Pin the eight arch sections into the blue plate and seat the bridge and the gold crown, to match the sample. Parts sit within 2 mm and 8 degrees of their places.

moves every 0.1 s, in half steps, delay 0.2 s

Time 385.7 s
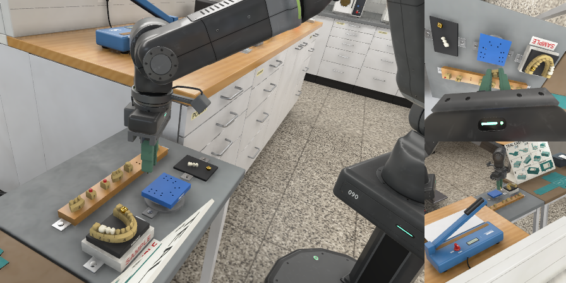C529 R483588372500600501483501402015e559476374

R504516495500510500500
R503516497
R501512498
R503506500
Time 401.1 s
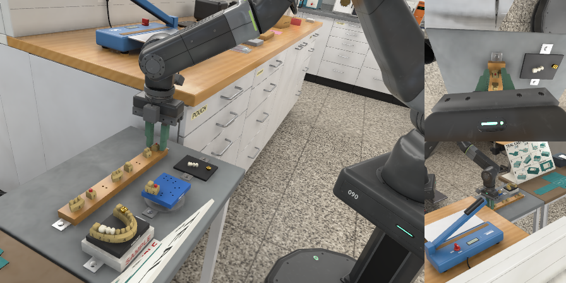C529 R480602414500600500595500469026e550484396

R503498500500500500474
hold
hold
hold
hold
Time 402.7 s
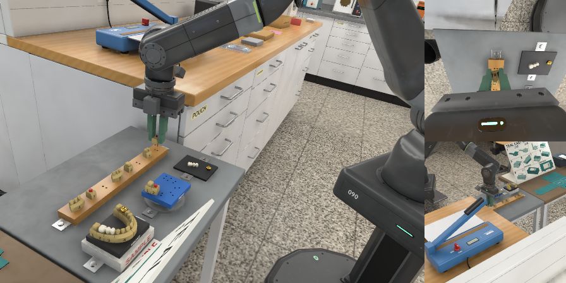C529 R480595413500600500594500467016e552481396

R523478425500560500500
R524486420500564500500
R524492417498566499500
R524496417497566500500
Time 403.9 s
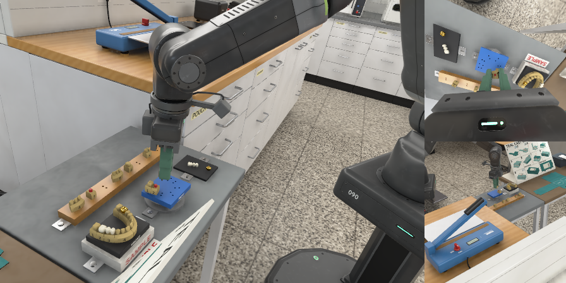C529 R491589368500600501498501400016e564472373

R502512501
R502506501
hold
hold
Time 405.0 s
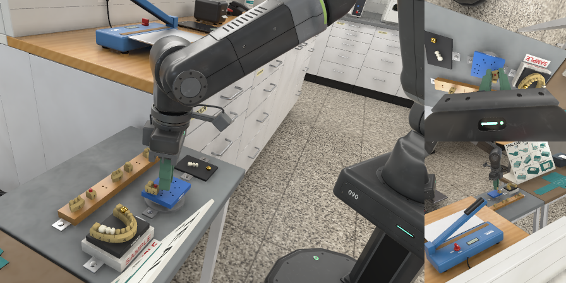C529 R492593367500600500493500400016e562474372

R500506500
R502504501
R502504501
R502504501
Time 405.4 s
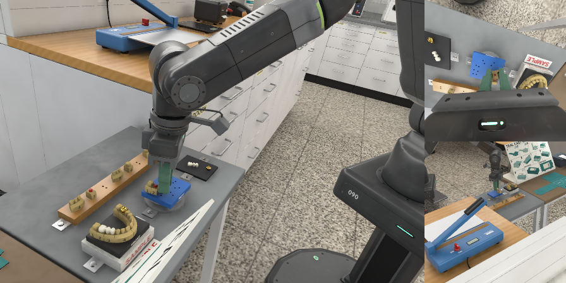C529 R491595366500600500493500400016e561475371

R500504500
R501504498
R503506500
R503510500
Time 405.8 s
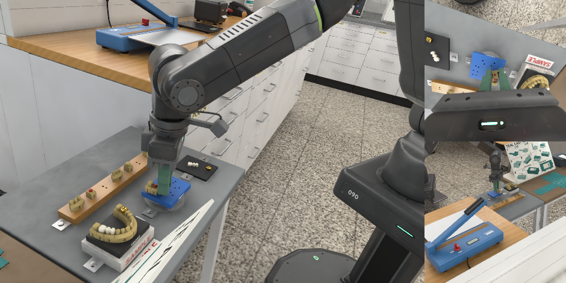C529 R491596367500600500493500400016e561475371

R501510498
hold
hold
R501502498500498500510
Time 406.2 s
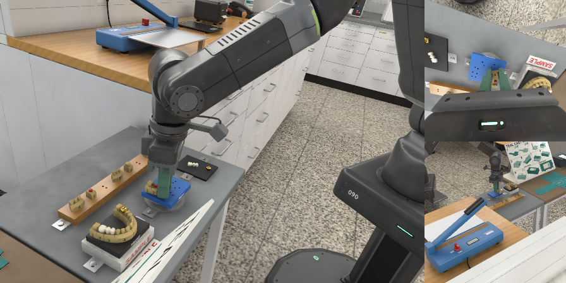C529 R491598367500600500493500400016e560476371

R501502498500498500506
hold
hold
hold
R502496501
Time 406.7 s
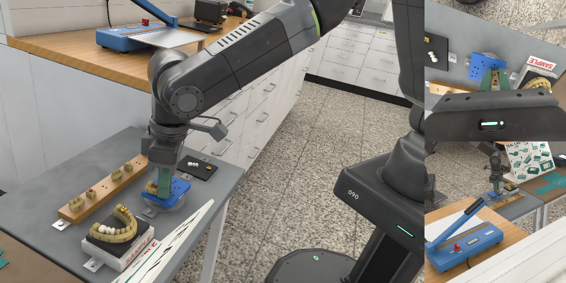C529 R491598367500600500494500400021e559477371

hold
hold
hold
R503492500
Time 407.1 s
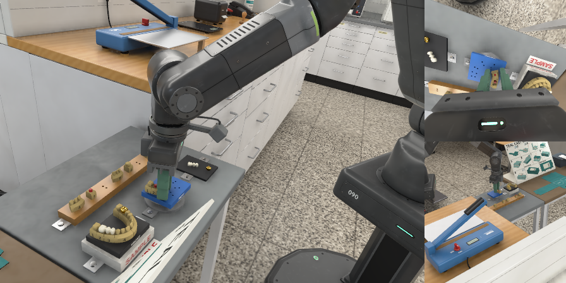C529 R491598367500600500494500400022e559477371

R503484500
R503472500
R500464500
R494470498500494500500
R481482494500484500505
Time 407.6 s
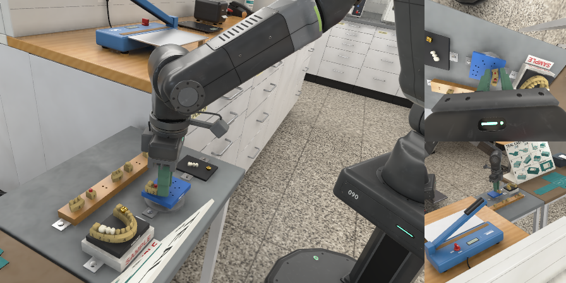C529 R491595367500600500494500400022e561475371

R459490489500466500500
R441494483500448500500
R429498478500438500500
R422500477500432500500
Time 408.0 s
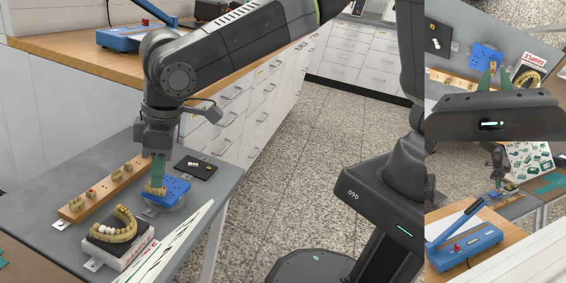C529 R486590365500600500508500400022e560476371

R419508478500432500500
R422516477499432502500
R426520478499436502500
R435520481500442503500
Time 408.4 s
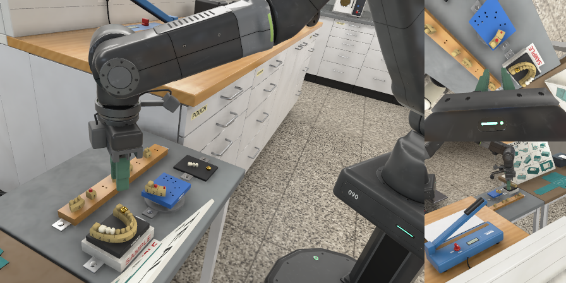C529 R469591360501600500555500416027e550489368

R454514486500458503500
R475504492499476502500
R490498496499490502500
hold
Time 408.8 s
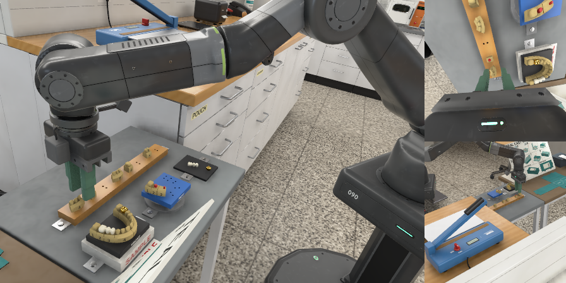C529 R455595356500600500584500446027e542505366

hold
hold
R503510500
R503522500
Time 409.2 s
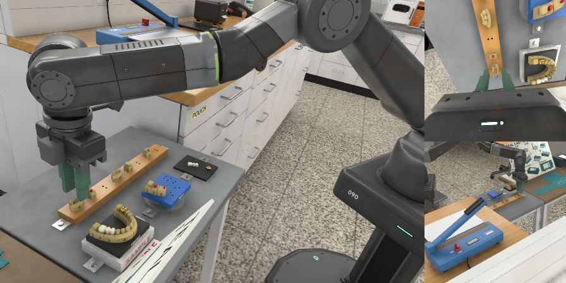C529 R453595356500600500587500450027e541507366

R501526498
R501520498
R503514500
R503510500
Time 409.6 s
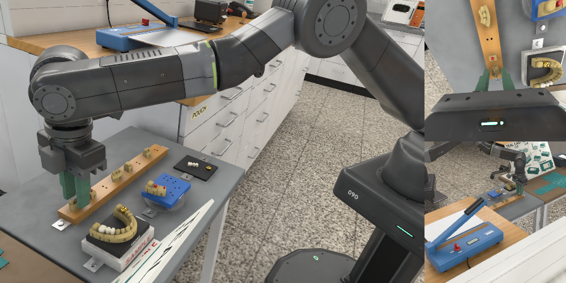C529 R453600356500600500587500450027e540509366

hold
hold
R503496500500500500474
hold
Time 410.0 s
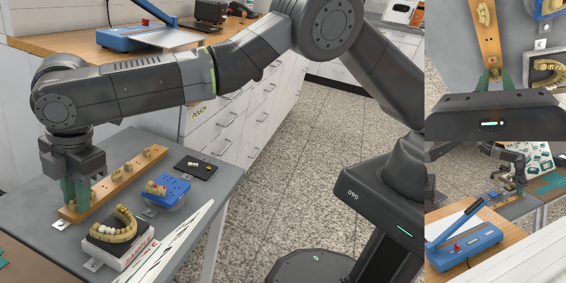C529 R453602356500600500587500450027e539510365

hold
hold
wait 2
R503492500
R503486500
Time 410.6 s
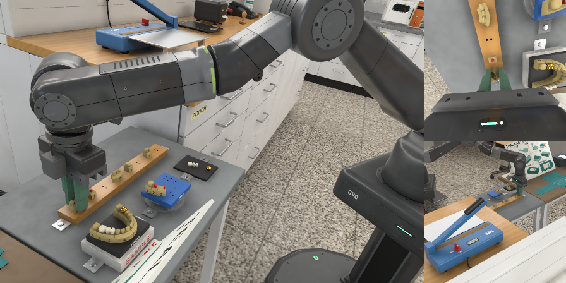C529 R453602356500600500586500450017e539510365

R503476500
R504468501
R516462503500504500500
R532460509502510501500
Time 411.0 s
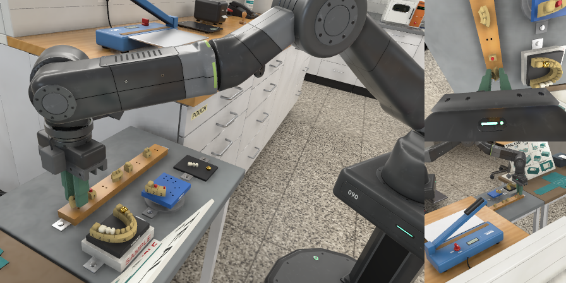C529 R453599356500600500587500450017e540508366

R562462517502522501500
R593468524500534500500
R611476530498540499500
R617484533500542497500
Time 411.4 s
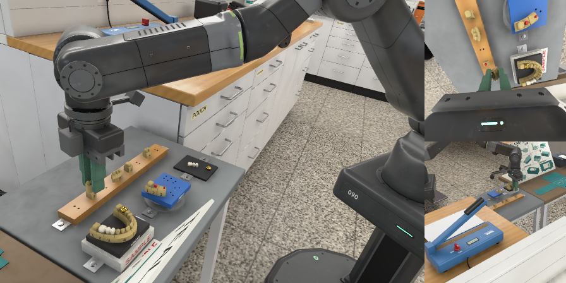C529 R463591359499600500580501439017e546496367

R614492533501542498500
R604498529501536498500
R575506520501526498500
R543512511501516498500
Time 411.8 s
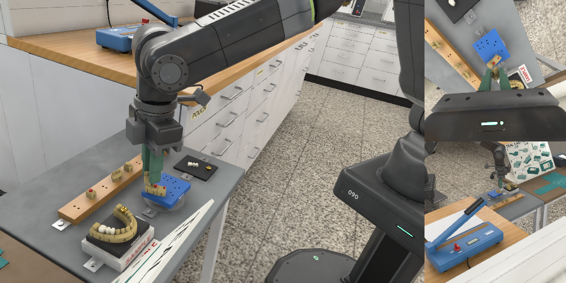C529 R488588366499600500557500418017e560475371

R519516506
R506516502500502500500
R502512501
R501506498
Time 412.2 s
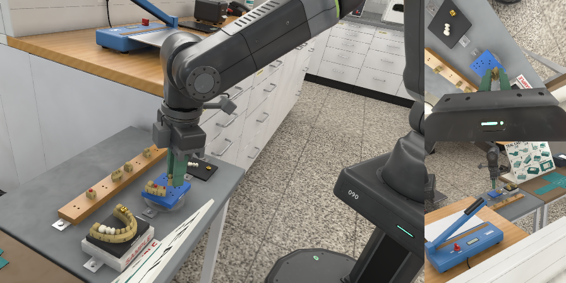C529 R496591368500600500548500413017e565471372

hold
hold
R502498501
hold
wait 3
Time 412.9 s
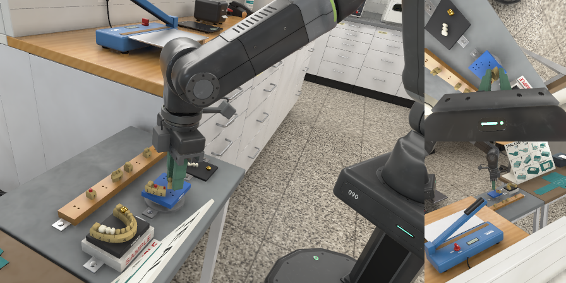C529 R496593368500600500548500412017e564472372

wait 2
R503502500
R501506498
R501508498
R500506500
R502504501
R500504500
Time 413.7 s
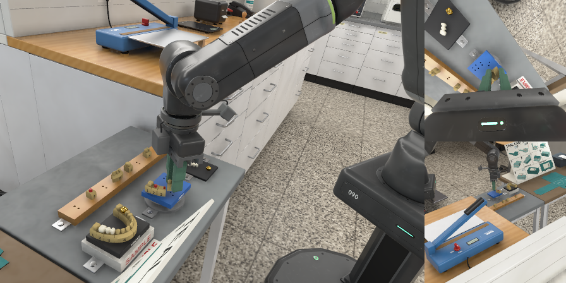C529 R496594368500600500548500412017e563472372

R500504500
R501504498
R503504500
R503506500
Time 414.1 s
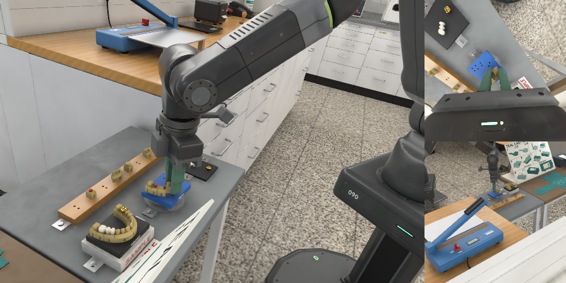C529 R495595368500600500548500412017e563473372

R503510500
R503510500
hold
hold
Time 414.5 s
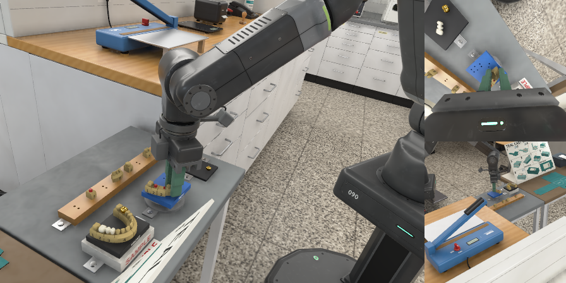C529 R495597368500600500548500412017e562474371

R503502500500500500510
R503502500500500500506
hold
hold
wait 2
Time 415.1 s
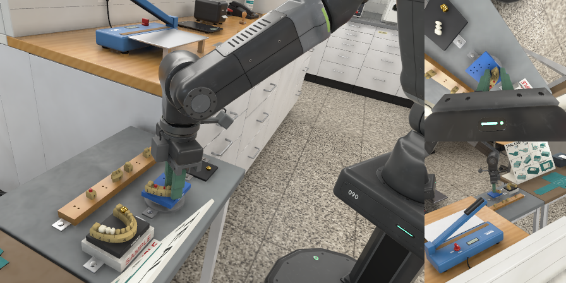C529 R495598368500600500548500412023e562474371

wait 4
R502498501
hold
hold
hold
R500492500
R500482500
R502472501
R502464501
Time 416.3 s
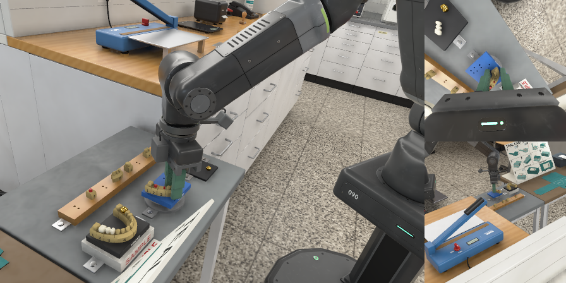C529 R495598368500600500548500412023e562474371

R489470506500492500500
R470482514500482500503
R438492526500464500500
R410496536500448500500
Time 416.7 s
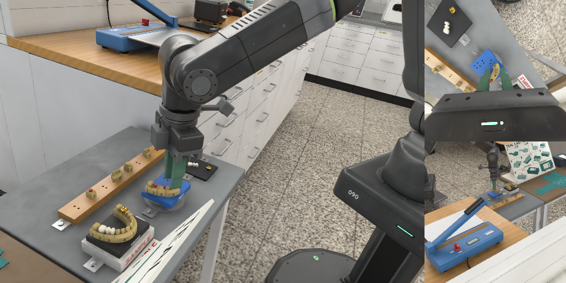C529 R494591369500600500550500414023e564472373

R398514544500440500500
R402528543500442500500
R429524531500458500500
R457512519499474502500
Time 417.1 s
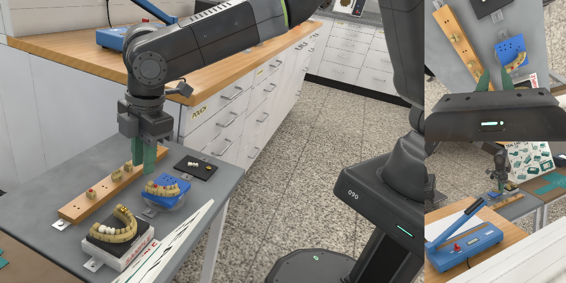C529 R476592376500600500577500436026e553482376

R482502508500488503500
hold
hold
hold
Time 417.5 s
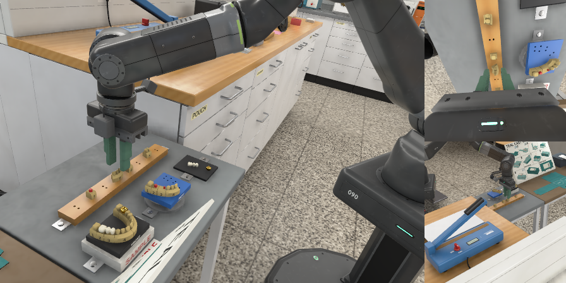C529 R465595381500600500590500455026e546491379

R503510497
R503520497
R503526500
R502522501
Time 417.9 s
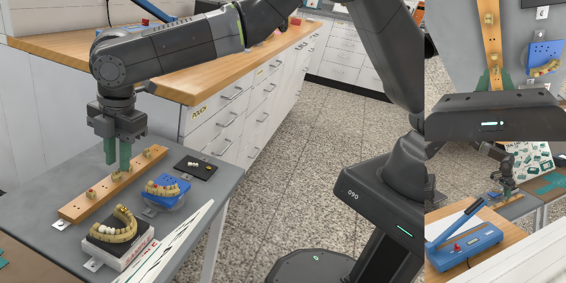C529 R465596381500600500589500455026e546492379

R503516500
R501508498
R501502498
hold
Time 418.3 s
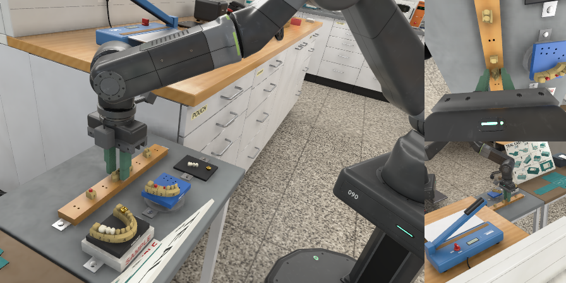C529 R465602381500600500589500455026e544494378

R503498500500500500474
hold
hold
hold
hold
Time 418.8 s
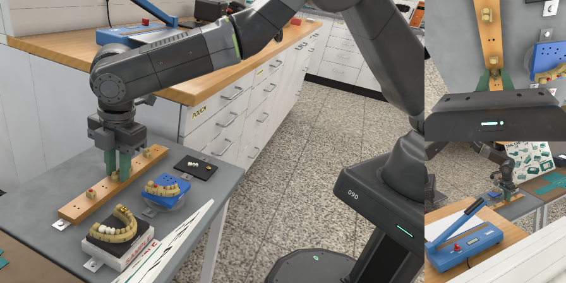C529 R465602381500600500589500455017e544495378

hold
R503492500
R503484500
R503474500
R504470498500498500500
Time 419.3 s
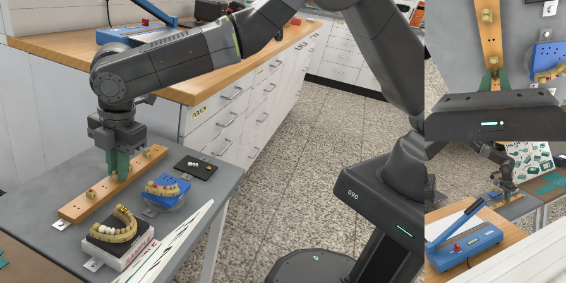C529 R465601381500600500589500455017e544494378

R517464496500490500500
R535460493500480500500
R570464486500462500500
R599470480500446500500
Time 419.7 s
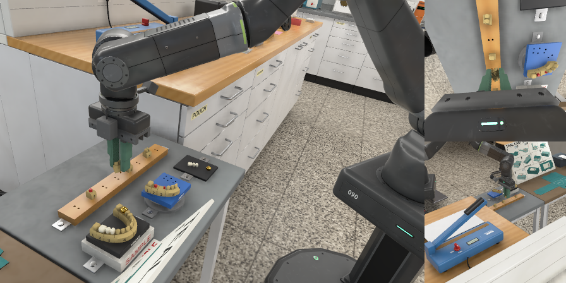C529 R467595380500600500592500460017e547490378

R612476475500438500500
R607486477500440500500
R580500484500456500500
R549510492501474498500
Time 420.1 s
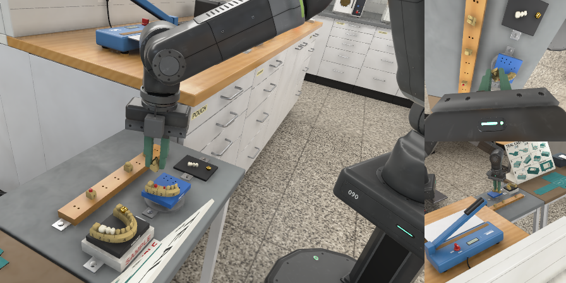C529 R488589376499600500600501500017e559475377

R522516496500488497500
R508516497
R503512500
R502506501
